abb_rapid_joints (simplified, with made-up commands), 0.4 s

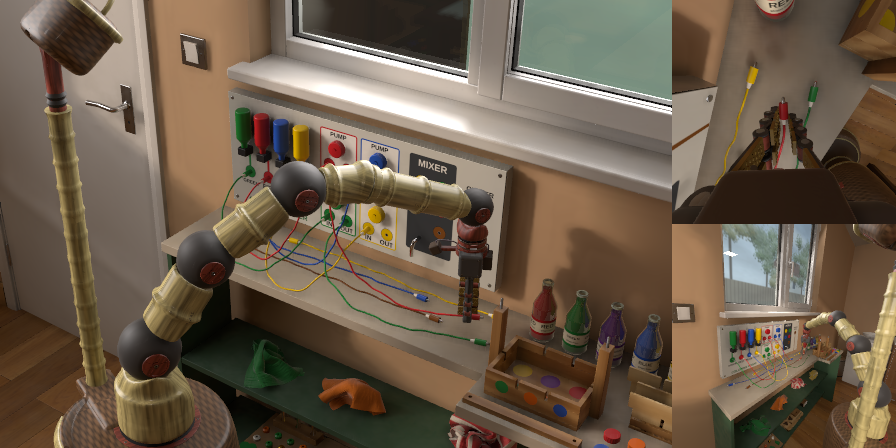R joints 12 35 13 64 0 66 30, 747 -149 51, 2 0 -100, -68 -74 -2, 13. Torso joints 13. Base. Camera -513 -1530 1346, 47 73 -50, 84 -54 0
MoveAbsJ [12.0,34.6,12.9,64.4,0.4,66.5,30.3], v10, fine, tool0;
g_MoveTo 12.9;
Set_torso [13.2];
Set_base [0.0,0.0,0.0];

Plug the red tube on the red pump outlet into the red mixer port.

MoveAbsJ [10.5,26.8,12.7,68.8,0.6,65.5,17.0], v200, fine, tool0;
g_MoveTo 11.1;
Set_base [-0.1,0.0,0.0];
